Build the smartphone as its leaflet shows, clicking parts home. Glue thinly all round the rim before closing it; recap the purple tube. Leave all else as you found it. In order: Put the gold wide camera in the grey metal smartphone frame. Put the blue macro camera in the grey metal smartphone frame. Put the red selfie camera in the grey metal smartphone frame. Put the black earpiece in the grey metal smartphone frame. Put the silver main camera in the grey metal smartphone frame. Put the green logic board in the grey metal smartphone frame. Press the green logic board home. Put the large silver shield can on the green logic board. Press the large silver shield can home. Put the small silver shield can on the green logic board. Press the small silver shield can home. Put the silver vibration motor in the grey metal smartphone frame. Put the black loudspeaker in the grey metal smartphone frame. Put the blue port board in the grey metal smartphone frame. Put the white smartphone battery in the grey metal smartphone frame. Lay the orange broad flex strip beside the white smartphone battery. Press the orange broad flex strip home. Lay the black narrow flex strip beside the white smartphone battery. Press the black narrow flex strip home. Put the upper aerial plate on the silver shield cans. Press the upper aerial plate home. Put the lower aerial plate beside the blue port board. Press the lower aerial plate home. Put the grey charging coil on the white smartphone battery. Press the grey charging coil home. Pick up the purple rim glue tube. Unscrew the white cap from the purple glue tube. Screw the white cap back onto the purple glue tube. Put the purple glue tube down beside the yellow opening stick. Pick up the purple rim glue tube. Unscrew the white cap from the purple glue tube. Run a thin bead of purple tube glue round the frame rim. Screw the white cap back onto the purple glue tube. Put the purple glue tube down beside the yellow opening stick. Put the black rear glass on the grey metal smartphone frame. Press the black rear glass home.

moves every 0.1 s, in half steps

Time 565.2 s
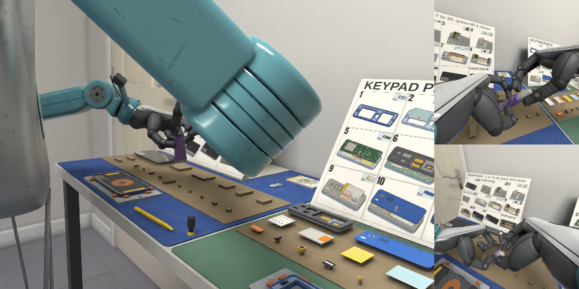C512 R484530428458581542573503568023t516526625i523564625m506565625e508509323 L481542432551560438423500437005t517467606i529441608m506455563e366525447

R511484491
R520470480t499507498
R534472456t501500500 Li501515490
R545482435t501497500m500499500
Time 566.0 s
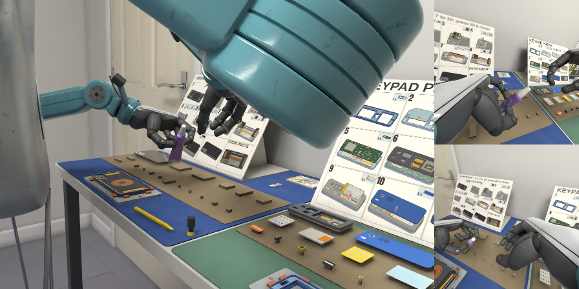C512 R499526407459582540573502569019t515530624i523564625m506564625e514497299 L481541432551560438422500437006t518468606i521439609m506455563e366525447

R524518441486484479500 L499504492506500503500i501515491
R518518446485480475500 L500508482511500509500
R516518446483480476500 L501510472518500514500
R514518446483480476500 L500514466522498518500i493515489
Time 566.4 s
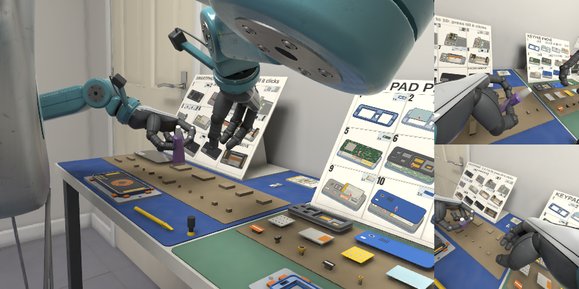C512 R504531394469591527563499578019t515530624i523564625m506564625e514490290 L481543429547567443422500437006t519468606i529441608m506455563e368527444

R514518446483478476500 L500516462526498521500
R515518448483478476500 L500516458529498523500
R515518448483480476500 L502516458529498523500i500514491
R515520448483480474500 L502518458528498521500
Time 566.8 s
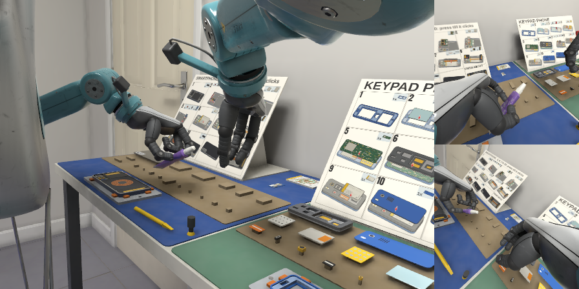C512 R508534383483598512550498586019t515530624i523564625m506564625e514484283 L481547421536583458423500436007t522469607i518440608m506455563e376531437

R513520450485480475500 L502518458529498523500e547508469
R511516455486482479500 L502518458527498523500e551506469
R508512465488488485500 L502518458527498523500e551504467
R508508477493492489500 L499520456529498523500
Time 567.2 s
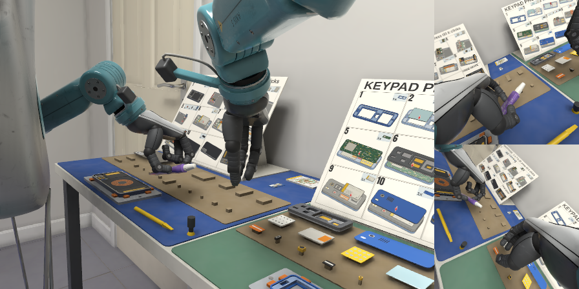C512 R511538373498600502539499592019t515530624i523564625m506564625e512479278 L481552413521595476424501435007t522469607i518440608m506455562e386532430

R503504490 L502520458529500523500
R502502496 L502522458526500521500
L500528466522498518500
L499536474515498512500t499488495
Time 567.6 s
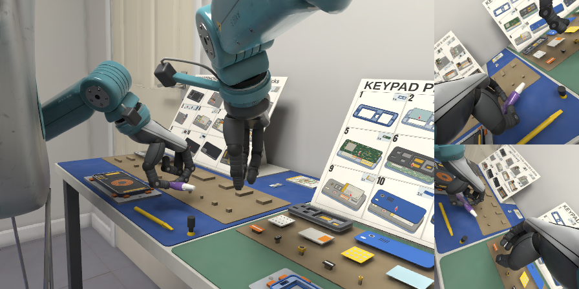C512 R511539372500600500537500593019t515530624i523564625m506564625e512479277 L480557405507600495425502434007t522469607i518439608m506455562e395532422

L501540486509500507500
L501536494
L500522500
hold
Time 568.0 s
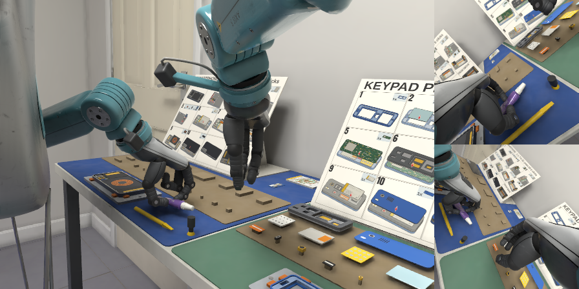C512 R511539372500600500537500593019t515530624i523564625m506564625e512479277 L480564403504600499425502434007t521469606i518439608m506455562e395532420

hold
hold
hold
Lt499489495
hold
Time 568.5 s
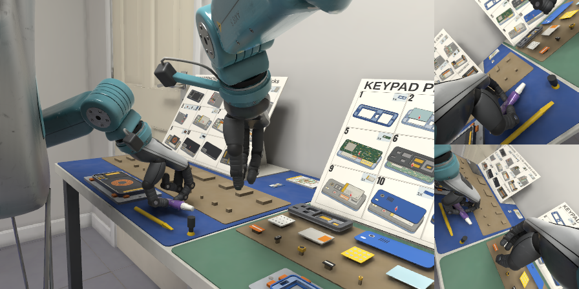C512 R511539372500600500538500593019t515530624i523564625m506564625e512479277 L480564403504600498425502434007t521469606i518439608m506455562e395532420

hold
L500508500498510498500
L500516502496520498500
L500520502496522496500
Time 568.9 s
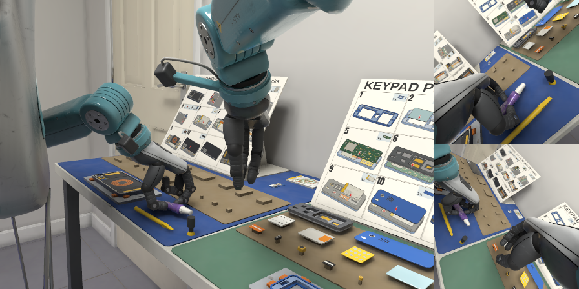C512 R511539372500600500537500593019t515530624i523564625m506564625e512479277 L480566404504600496419501441007t521469606i518439608m506455562e394532422

L500516502496520496500
L500510500t498489496i503514491
hold
hold
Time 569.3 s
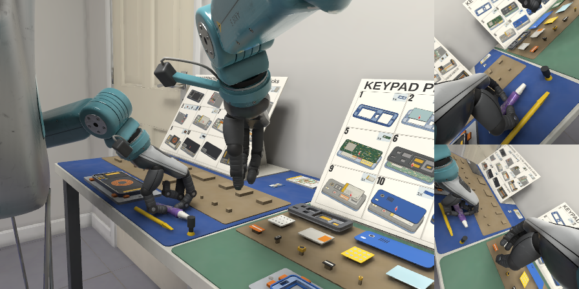C512 R511539372500600500538500593019t515530624i523564625m506564625e512479277 L480568404505600495415502447007t520469607i518439608m506455562e392532425

Lt499491496i502511493
Lt500497499i501504498
Lt500501500i500499500
Lt500502500i500499500
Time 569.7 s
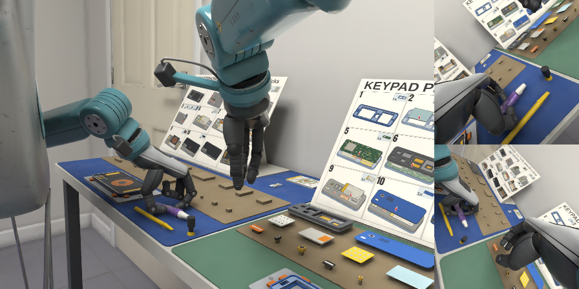C512 R511539372500600500538500593019t515530624i523564625m506564625e512479277 L480567404505600494416502446009t520470607i518438609m506455562e392532425

Lt500502500i500498500
Lt500503500i500498500
L500502500500502500500t499506501i499493499m500501502
Lt498509500i499492499m500501505
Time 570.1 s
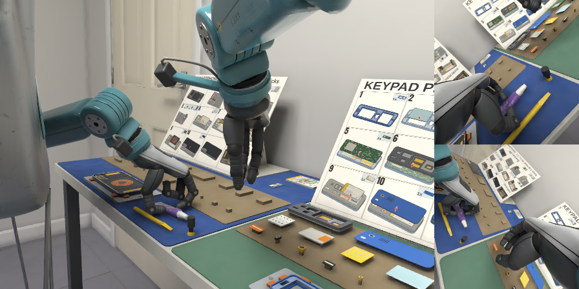C512 R511539372500600500538500593019t515530624i523564625m506564625e512479277 L481567404505600494415502447014t520473607i517433608m506455564e392532425

L498502500500500500500t496509501m500500506
Lt496508500i500498500m500500506
Lt498501499m500500506
Lt499497499m500501505
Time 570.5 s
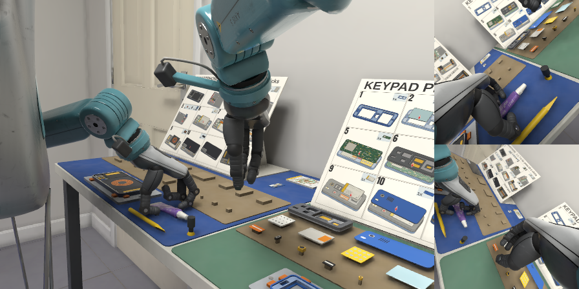C512 R511539372500600500538500593019t515530624i523564625m506564625e512479277 L480568404505600494415501447023t517481607i517429608m506456571e391532425

Lm500501504
hold
Lt501498500
hold
L500498500
L500482500e507498507
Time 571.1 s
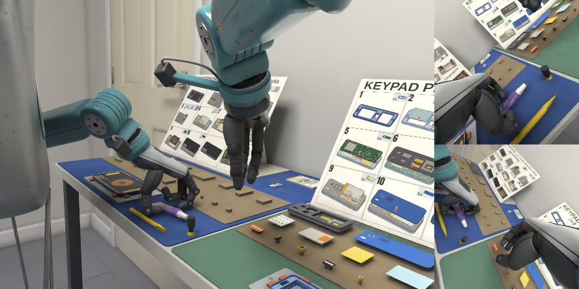C512 R511539372500600500538500593019t515530624i523564625m506564625e512479277 L480568404505600494415501447019t517477606i517430608m506457574e391532425

L500466500
L500454500
L500454500
L500468500
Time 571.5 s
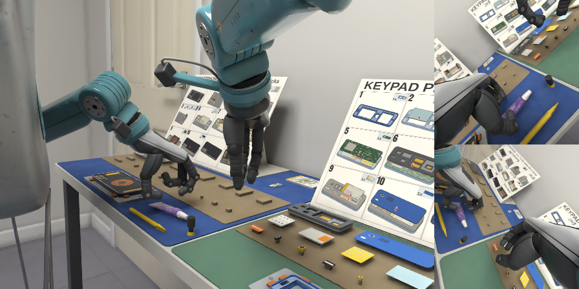C512 R511539372500600500538500593019t515530624i523564625m506564625e512479277 L480559404506600494415502447019t517477606i517430608m506457574e394531426

hold
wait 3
Lt500501501i500499502
Lt500505508i498492510
Lt501517516i498479516
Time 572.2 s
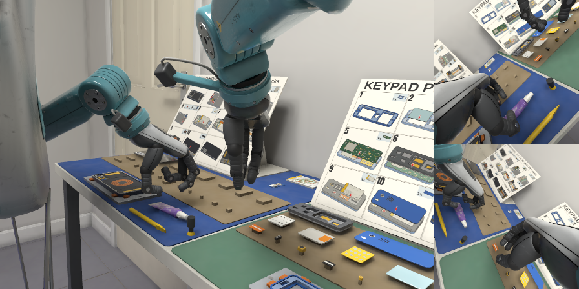C512 R511539372500600500538500593019t515530624i523564625m506564625e512479277 L480558404505600494415502447021t517478608i517427612m506457574e394531426

Lt501528516i498472513
Lt501529508i500478506
Lt498518502
Lt497508499i501494499
